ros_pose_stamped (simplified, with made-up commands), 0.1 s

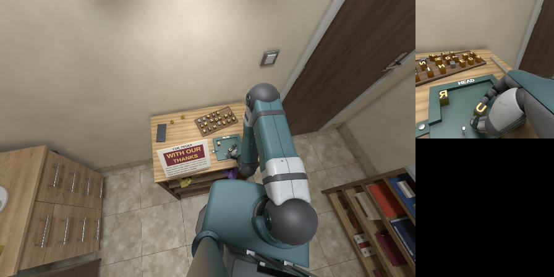R 408 150 33, 17 53 -83, 95 -33 -2, 15, tips 16 26 124, 16 68 125, 7 43 74. Base. Head 14 63. Camera 1 188 950, 44 11 -89, 24 -97 0
pose: {position: {x: 0.4076, y: 0.1503, z: 0.0329}, orientation: {x: -0.781, y: -0.553, z: -0.232, w: 0.176}}
gripper: {position: 0.0146}
thumb: {thumb_x: 0.0156, thumb_y: 0.0259, thumb_z: 0.1241}
index: {index_x: 0.0157, index_y: 0.0680, index_z: 0.1251}
middle: {middle_x: 0.0066, middle_y: 0.0431, middle_z: 0.0739}
base: {forward: 0.0000, left: 0.0000, turn_left: 0.000}
head: {pan: 0.245, tilt: 1.104}

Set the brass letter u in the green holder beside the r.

pose: {position: {x: 0.4074, y: 0.1500, z: 0.0332}, orientation: {x: -0.781, y: -0.553, z: -0.231, w: 0.176}}
gripper: {position: 0.0102}
thumb: {thumb_x: 0.0147, thumb_y: 0.0293, thumb_z: 0.1241}
index: {index_x: 0.0151, index_y: 0.0646, index_z: 0.1251}
middle: {middle_x: 0.0066, middle_y: 0.0432, middle_z: 0.0741}
base: {forward: -0.0001, left: 0.0000, turn_left: 0.000}
head: {pan: 0.243, tilt: 1.103}
